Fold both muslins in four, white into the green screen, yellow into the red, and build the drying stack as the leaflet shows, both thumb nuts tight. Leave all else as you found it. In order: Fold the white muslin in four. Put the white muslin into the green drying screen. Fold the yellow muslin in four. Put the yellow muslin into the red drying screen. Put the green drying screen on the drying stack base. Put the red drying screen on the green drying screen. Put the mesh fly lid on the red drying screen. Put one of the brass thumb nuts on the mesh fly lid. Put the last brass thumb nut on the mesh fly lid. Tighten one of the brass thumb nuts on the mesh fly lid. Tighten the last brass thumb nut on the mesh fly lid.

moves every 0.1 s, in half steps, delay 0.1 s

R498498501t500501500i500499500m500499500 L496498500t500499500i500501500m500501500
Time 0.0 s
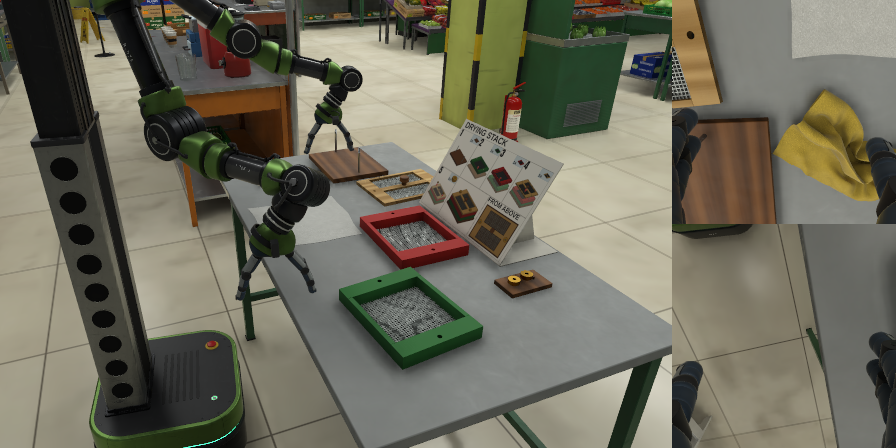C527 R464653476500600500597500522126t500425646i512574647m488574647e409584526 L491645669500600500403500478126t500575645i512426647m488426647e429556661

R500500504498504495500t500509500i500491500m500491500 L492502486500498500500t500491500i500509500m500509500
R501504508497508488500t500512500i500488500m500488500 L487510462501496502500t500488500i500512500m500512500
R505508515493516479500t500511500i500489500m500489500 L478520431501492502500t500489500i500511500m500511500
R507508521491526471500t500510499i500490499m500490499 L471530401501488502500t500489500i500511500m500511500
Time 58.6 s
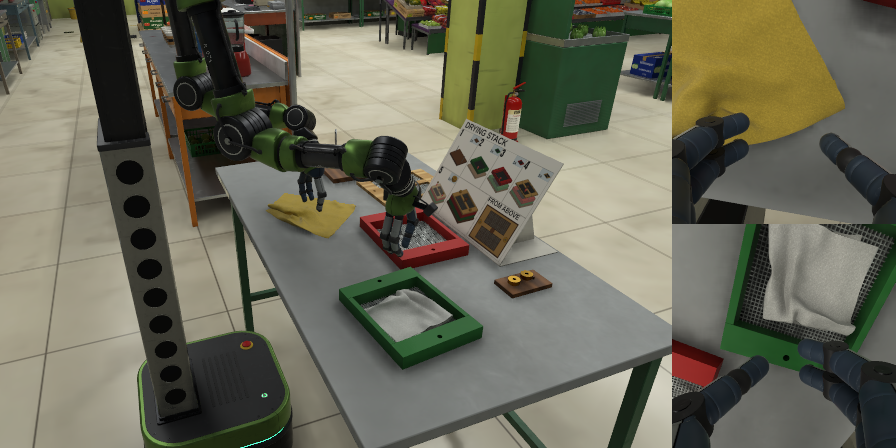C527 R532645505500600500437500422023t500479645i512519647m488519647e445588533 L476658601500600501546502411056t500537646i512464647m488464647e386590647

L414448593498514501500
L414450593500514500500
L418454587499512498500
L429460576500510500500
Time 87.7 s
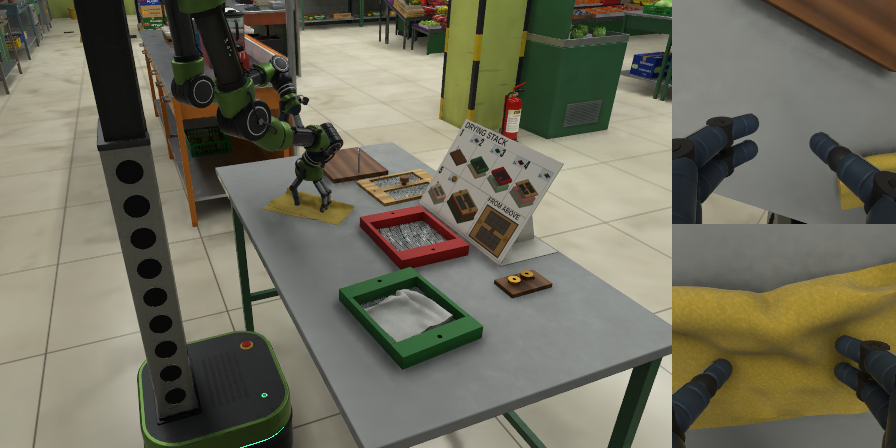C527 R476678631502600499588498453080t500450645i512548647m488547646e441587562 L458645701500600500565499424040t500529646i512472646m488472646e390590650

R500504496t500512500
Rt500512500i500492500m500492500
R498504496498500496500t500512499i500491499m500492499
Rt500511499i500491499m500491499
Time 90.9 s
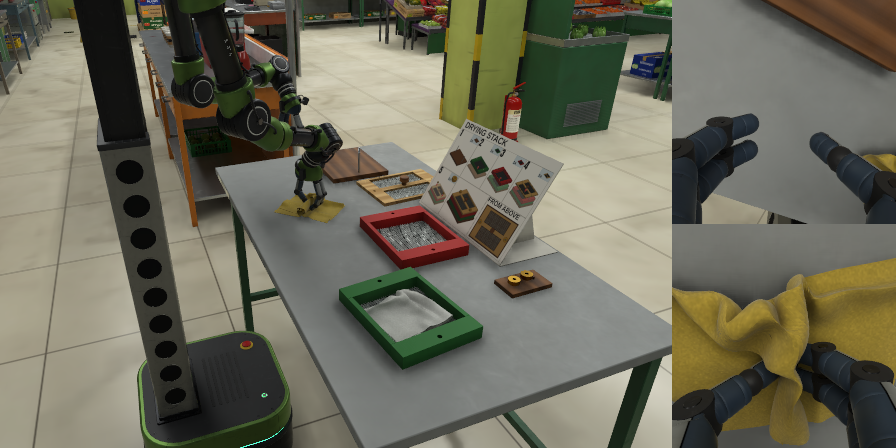C527 R476678631503600498588496453002t500491642i512510644m488509644e440587561 L458645701500600500565499424040t500529646i512472646m488472646e390590650

R497434499m500497500
R499420498
R498430496t500503499
R499452498i500497499
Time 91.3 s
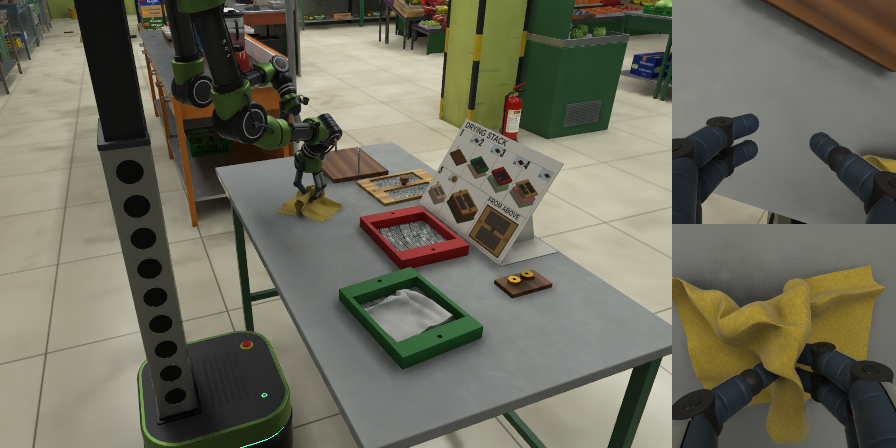C527 R476670631503600498588496453001t500491642i512509644m488508645e438588559 L458645701500600500565499424040t500529646i512472646m488472646e390590650

hold
hold
Rt500503499
Rm500497499
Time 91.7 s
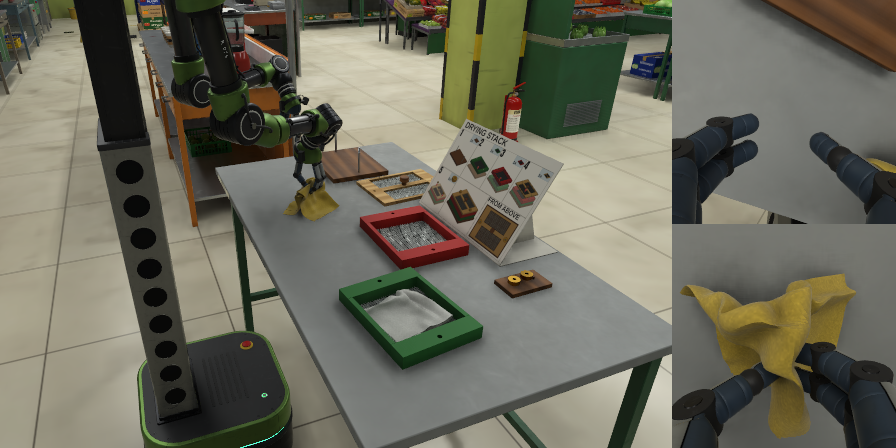C527 R476664631503600498588496453001t500491642i512509644m488508645e437588558 L458645701500600500565499424040t500529646i512472646m488472646e390590650

hold
R499486498
R499466498i500496499
R506438493
R513416485501502502500t500504499
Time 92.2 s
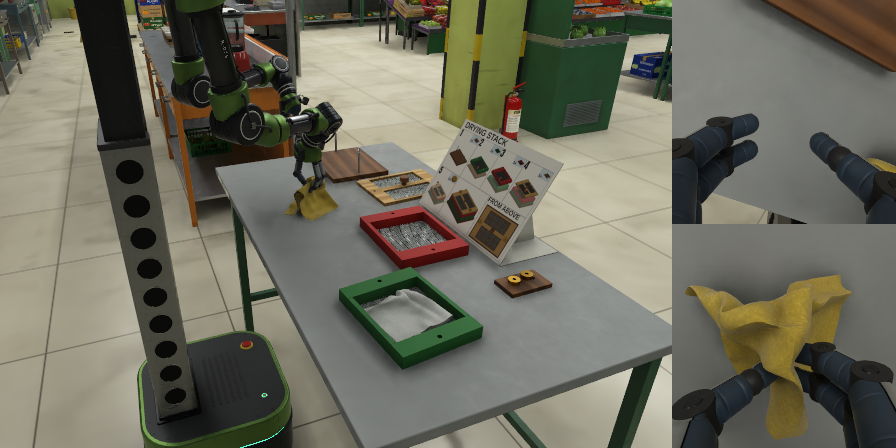C527 R476663631503600498588496453000t500491642i512509645m488508645e437588557 L458645701500600500565499424040t500529646i512472646m488472646e390590650

R530408465501506502500
R553414441501514502500
R573430419500518500500
R587446404500522500500m500497499
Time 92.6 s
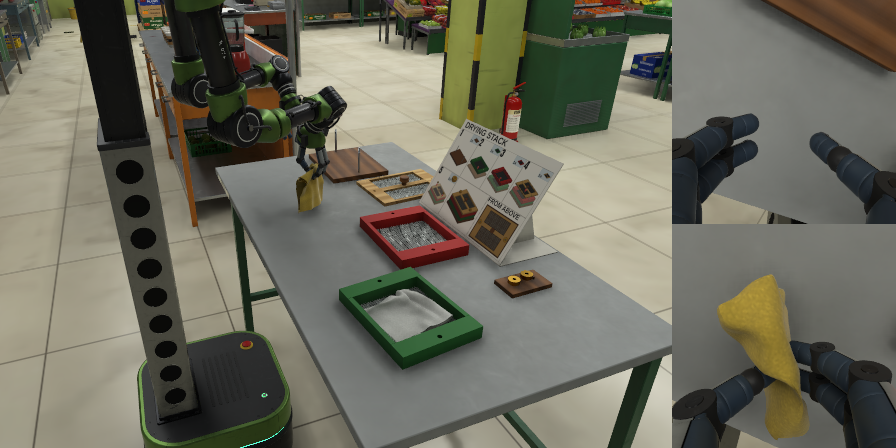C527 R481648625502600499586497450000t500491643i512509645m488508645e436589554 L458645701500600500565499424040t500529646i512472646m488472646e390590650

R594462397500524500500
R599470392500524500500
R601480392499526498500
R602486391499526498500t500504499
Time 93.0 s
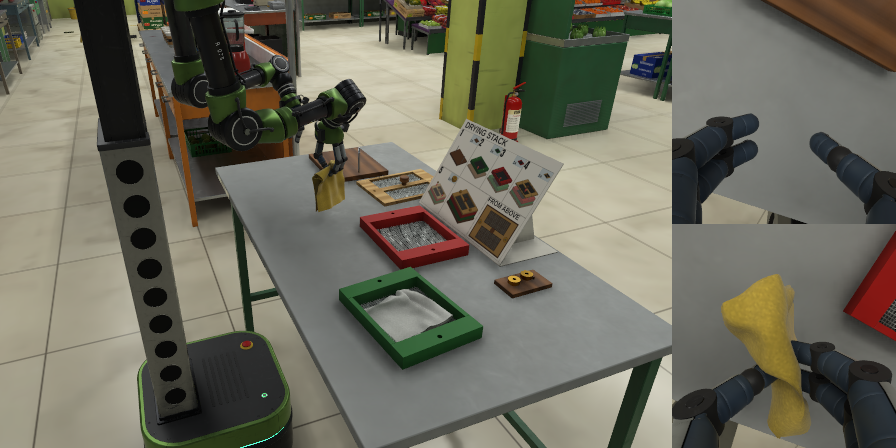C527 R496642610502600499579498439000t500491643i512509645m488508645e438589551 L458645701500600500565499424040t500529646i512472646m488472646e390590650

R602492391499526498500
R602496391499526498500i500495499
R602498391499526498500m500496499
R602498391499524498500t500505498
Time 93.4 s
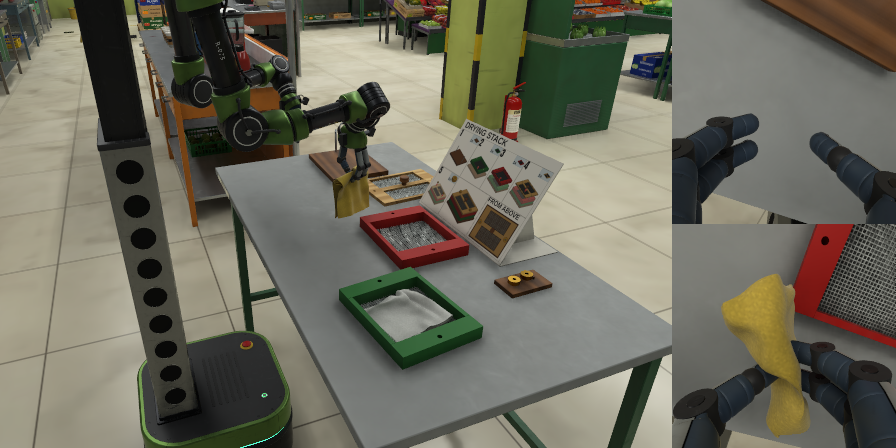C527 R510641595502600499571498430000t500492643i512509645m488508645e442589550 L458645701501600500565499424040t500529646i512472646m488472646e390590650

R602498391500524500500
R602498391500524500500i500495498m500496498
R602498391500524500500
R600498390500524500500
